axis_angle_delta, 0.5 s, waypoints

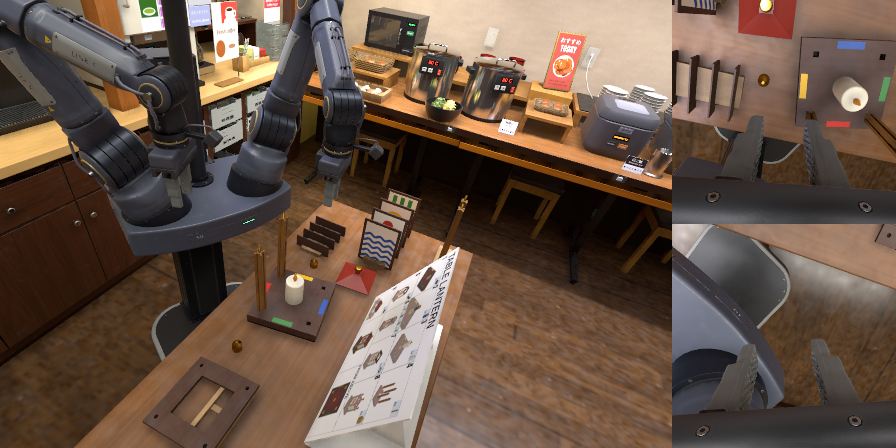R 241 -120 312, 0 1 -100, 76 -66 0, 42. L 366 190 283, 0 -1 -100, 56 -83 1, 31. Base. Camera 928 -292 772, -59 53 -61, 60 79 11

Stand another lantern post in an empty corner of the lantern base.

right position: 0.0 0.0 0.0
left position: 7.2 18.0 0.3; rotation: 0.08 -0.01 -1.00 4.2
base: 0.0 0.0 0.0
